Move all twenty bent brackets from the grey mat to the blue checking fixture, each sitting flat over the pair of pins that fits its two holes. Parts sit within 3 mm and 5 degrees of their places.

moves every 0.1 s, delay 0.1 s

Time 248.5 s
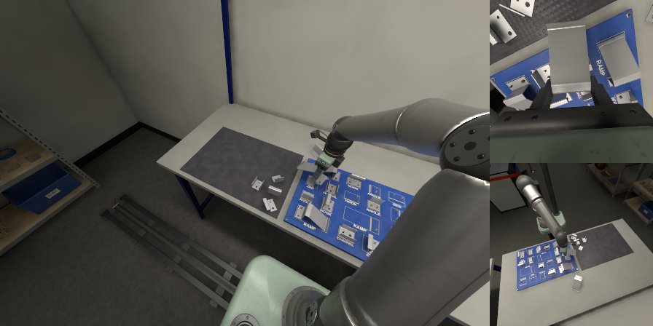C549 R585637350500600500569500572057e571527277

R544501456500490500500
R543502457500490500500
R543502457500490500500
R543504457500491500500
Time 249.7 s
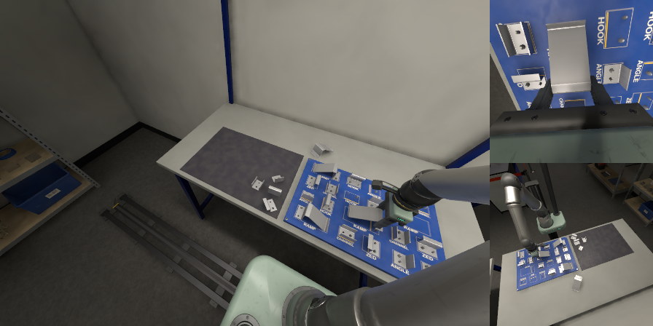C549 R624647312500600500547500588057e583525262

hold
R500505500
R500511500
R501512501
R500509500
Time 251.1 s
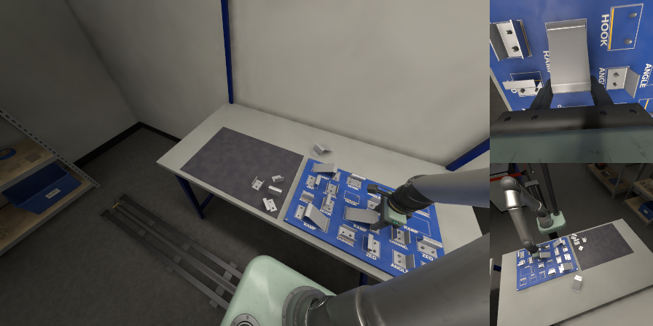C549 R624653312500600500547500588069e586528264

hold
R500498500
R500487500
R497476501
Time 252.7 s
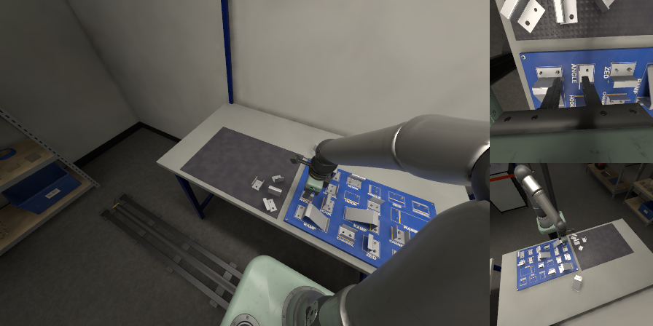C549 R556642337500600501542499591034e561522270

R448504520500499500500e495508523
R455505517
R469508512
R482510507501499500500
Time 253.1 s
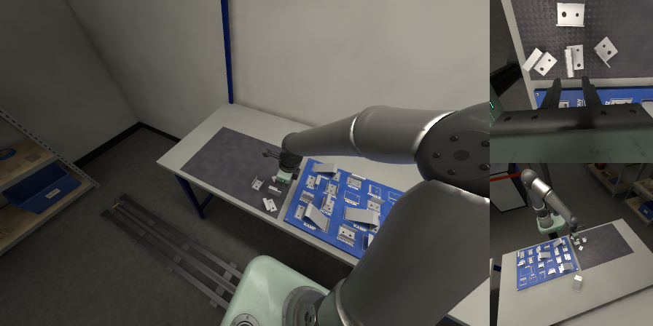C549 R536644344500600500541499591034e558526280

R493507503
R498502501
hold
hold
R500511500
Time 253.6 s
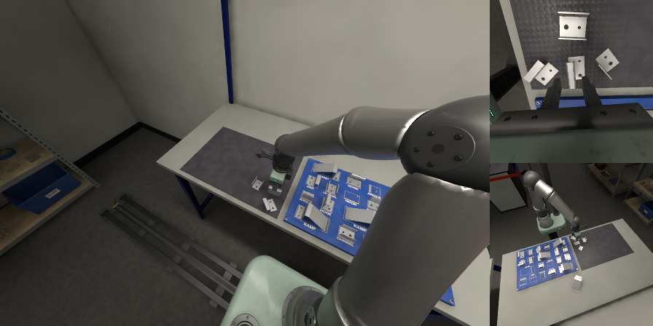C549 R534646345500600501540499591034e558527281

R500523500499500501500
R501524501
R501518500
R500510499
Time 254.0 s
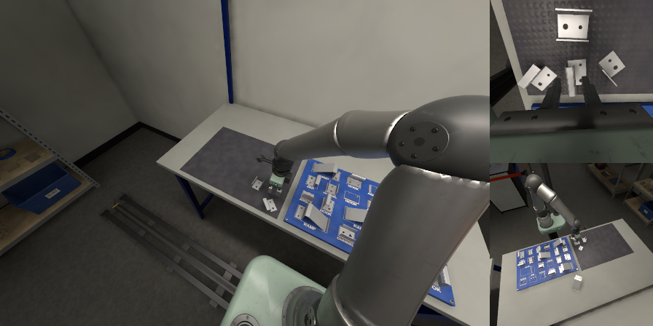C549 R535655345500600500540500591034e559530288

hold
hold
R500500501500500500473
hold
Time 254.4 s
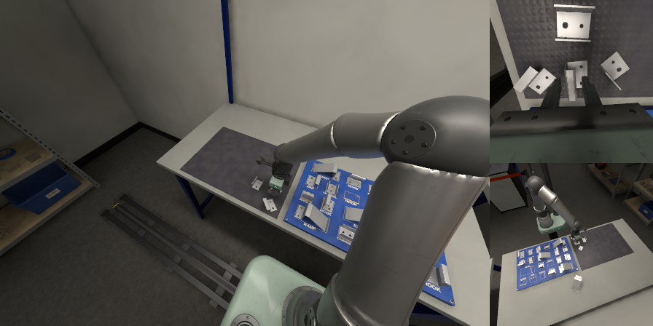C549 R535656345500600500540500591034e559531289

R500500500
hold
hold
hold
R502486500
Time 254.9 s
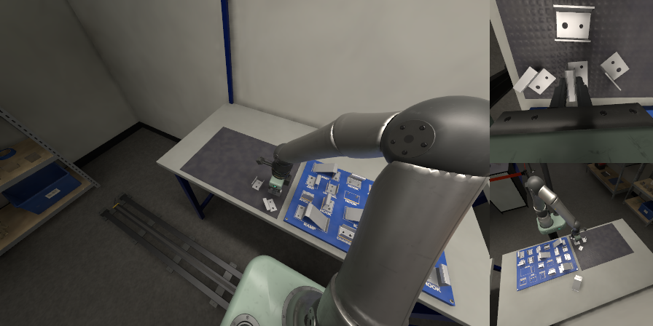C549 R535656345500600500540500591015e559531289

R507471499
R523463497500501500500
R541464496
R554472494499501500500
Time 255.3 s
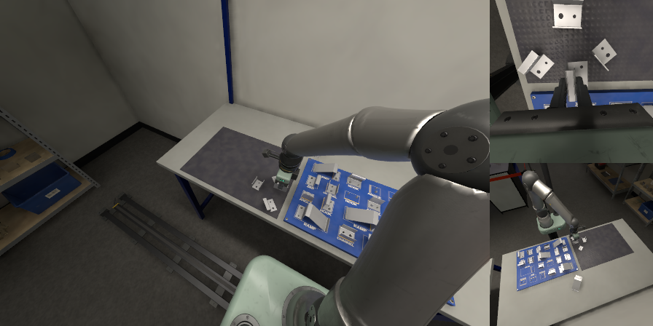C549 R545642344500600501541500591015e561525276

R561483493499502500500
R564492493
R565496493500501500500
R565499493500502500500
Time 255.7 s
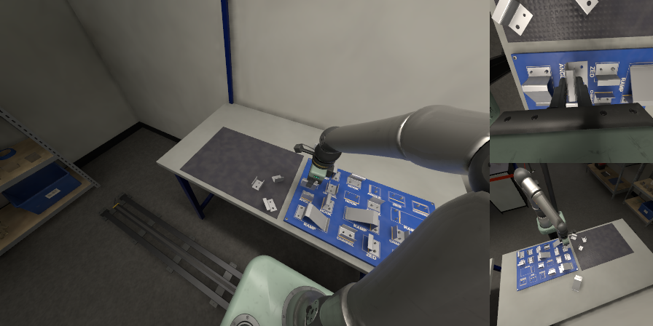C549 R573637341499600500543501590015e567523270

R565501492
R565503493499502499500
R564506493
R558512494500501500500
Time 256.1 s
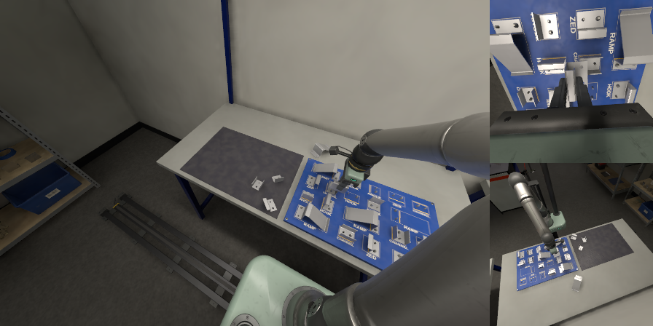C549 R602638339499600499545502589015e578526270

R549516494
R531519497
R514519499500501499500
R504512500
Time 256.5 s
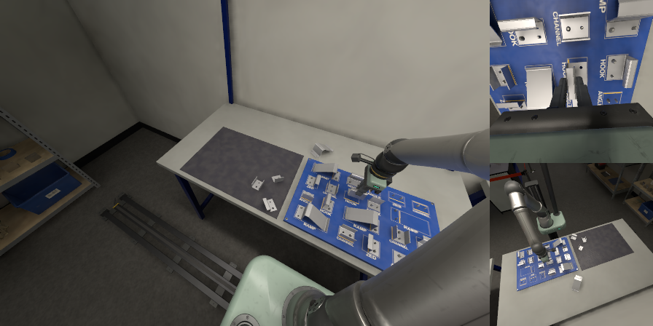C549 R617646337499600499546501589004e587531273

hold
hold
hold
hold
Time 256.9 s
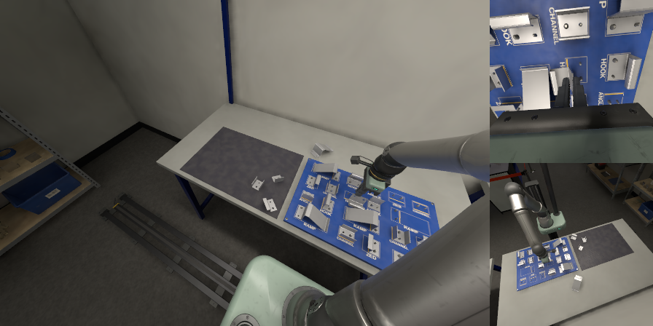C549 R617647337499600499547501588005e588532274

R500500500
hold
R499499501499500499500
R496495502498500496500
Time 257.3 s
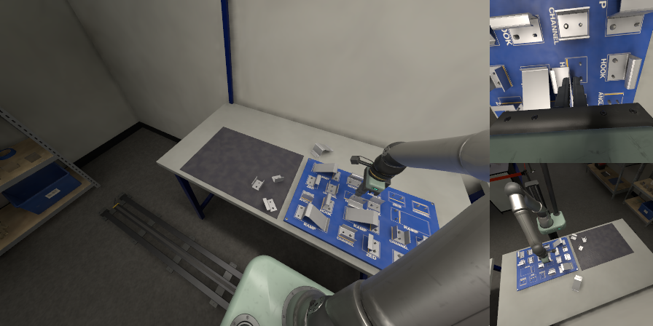C549 R617647337500600499547501588005e587532274

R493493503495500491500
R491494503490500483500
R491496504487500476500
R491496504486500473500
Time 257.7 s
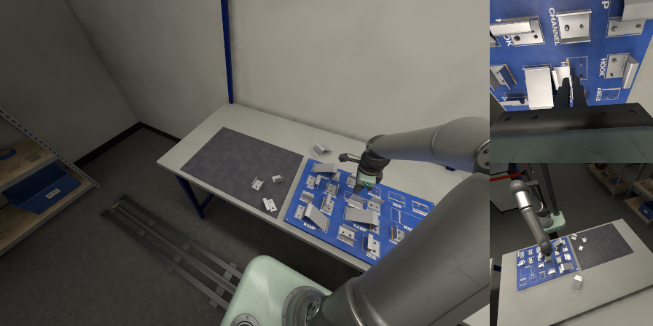C549 R614644339524596486547501588005e577530281

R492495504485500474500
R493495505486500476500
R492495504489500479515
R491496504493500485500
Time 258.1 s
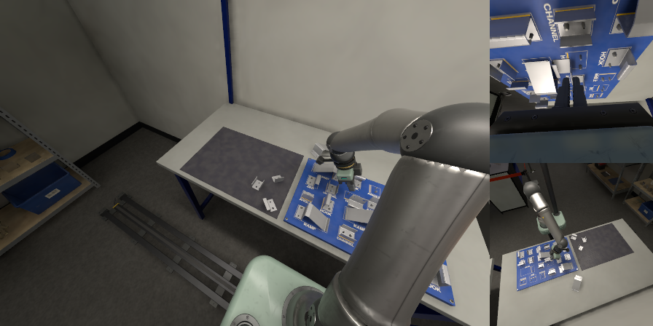C549 R610642340556577469547501588013e566535293

R492497504495500491500
hold
hold
R500500500
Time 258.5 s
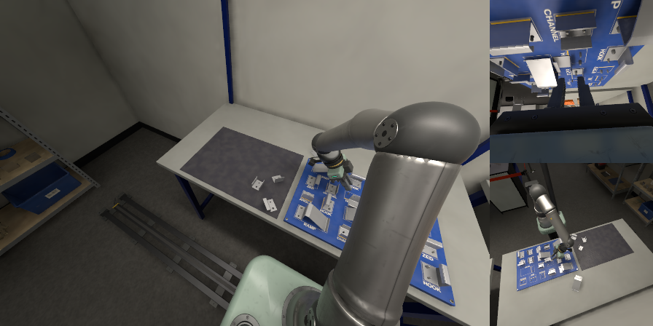C549 R608641341562571466547501588020e564537297

hold
hold
hold
R508508496
R515517491
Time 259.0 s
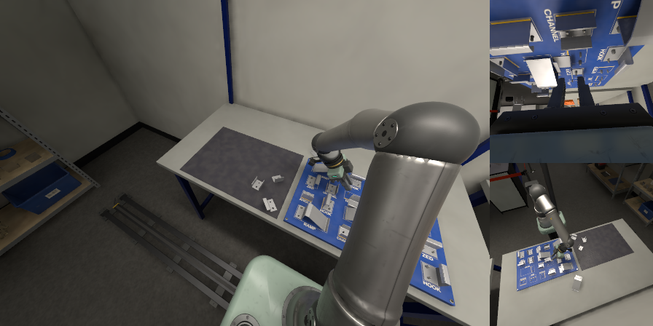C549 R608642342562571466547501588020e564537297

R518521489500499499500
R518521490
R516518491501500500500
R512514493
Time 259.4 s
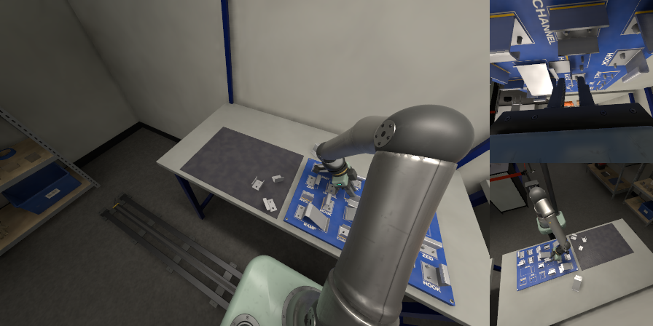C549 R616651337563570467547500588020e568540300

R506507496
hold
R500500500
R500500501500500500480
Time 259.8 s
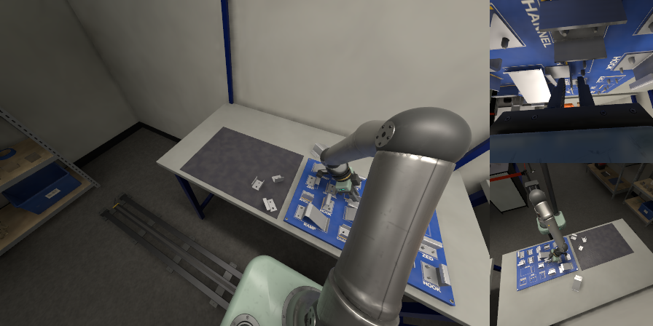C549 R619653336563571467547500588020e569541300

hold
hold
hold
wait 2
R500491500
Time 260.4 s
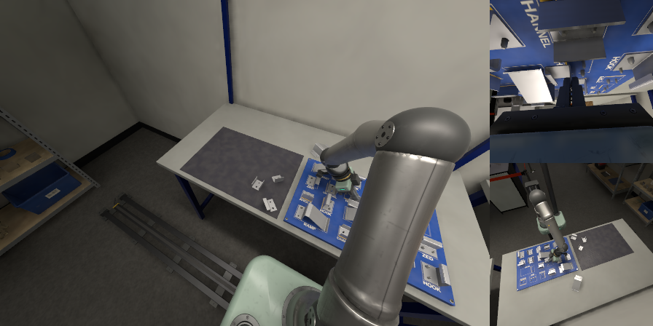C549 R619653336563571467547500588002e569541301

R499482500
R497475501501500502500
R493473505503500505500
R479472517506500512500
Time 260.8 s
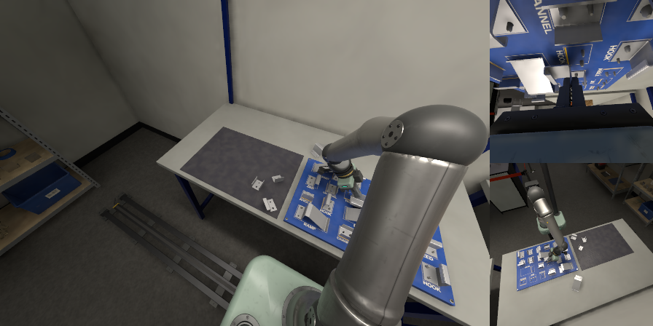C549 R618645336561573468547500588002e567535293

R464473530510500519500
R455480538513500523500
R450488541514500526500
R449494542514500527500
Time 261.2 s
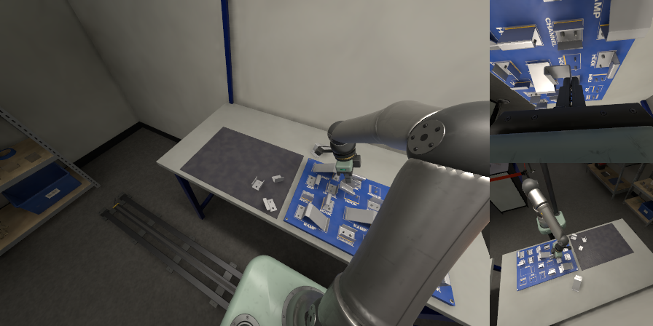C549 R601635350536591481547500588002e568531286

R450498541515500527500
R450500541515500528500
R450500541515500528500
R450500541516500528500
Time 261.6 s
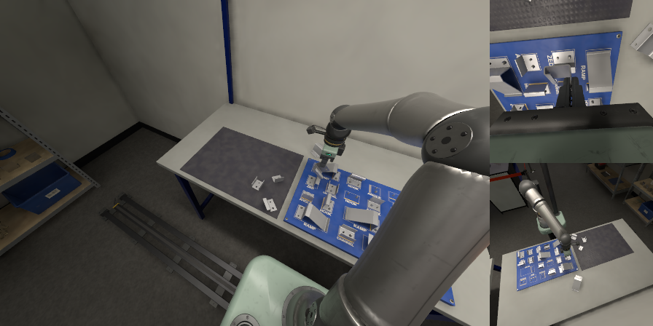C549 R578633368496600502546500589002e575533287

R449501542516500528500
R449505543515500528500
R450511542514500527500
R458519536513501522500
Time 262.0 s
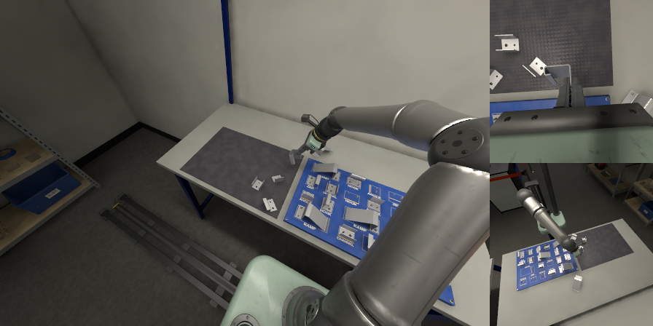C549 R555635386456587522546500589002e587543294

R468526527510501518500
R481527515506500512500
R493524506503500506500
R498514500
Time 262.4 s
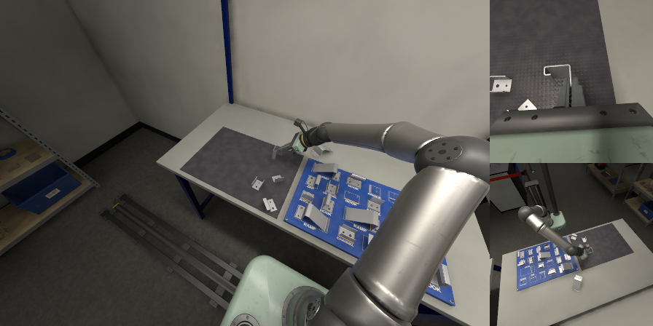C549 R543645395438571532546500589002e597558301

hold
hold
hold
hold
hold
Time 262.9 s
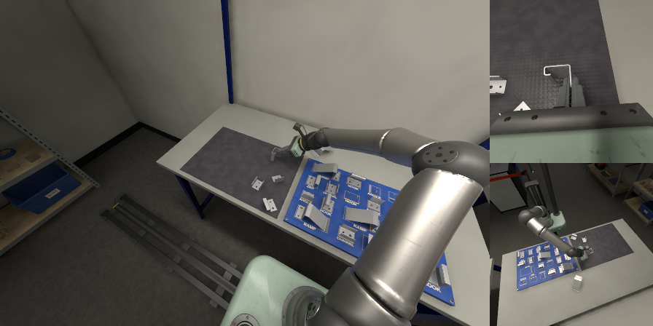C549 R543647395437571533546500589002e598558301

R499506501
R499511501
R500512500
R500510500
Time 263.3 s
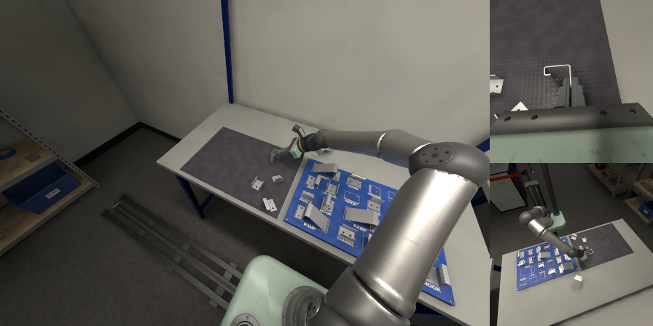C549 R543651396437571533546500589002e599561303

R500508500
R500506500
hold
hold
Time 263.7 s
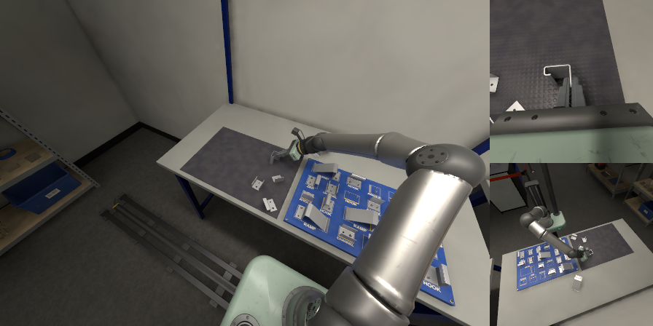C549 R543654396437571533546500589002e599562303

R500500500
hold
R500500500500500500511
hold
hold
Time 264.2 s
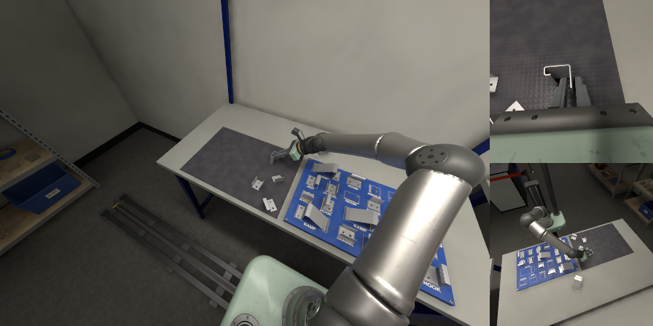C549 R543654396437571533546500589013e599562304

hold
R501498500
R506490497
R510481494499502500500
R511477492495510497500
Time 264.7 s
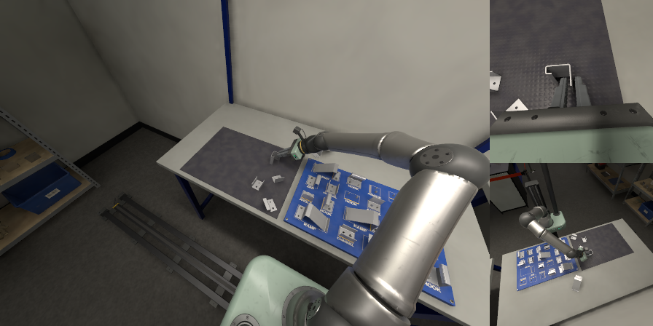C549 R545649394438571533547501588013e599559301

R510479492490519494500
R504482492488525493500
R500487493489528494500
R495492494491529494500
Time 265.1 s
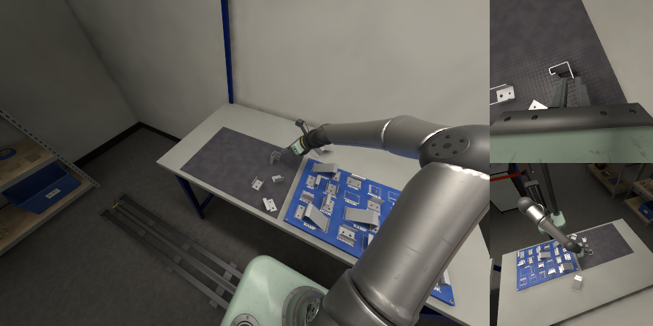C549 R548641391458582540576507565013e582541294

R491496494493530494500
R489500495495530494500
R489501496497529495500e443487497
R490501497499527496500e449492496
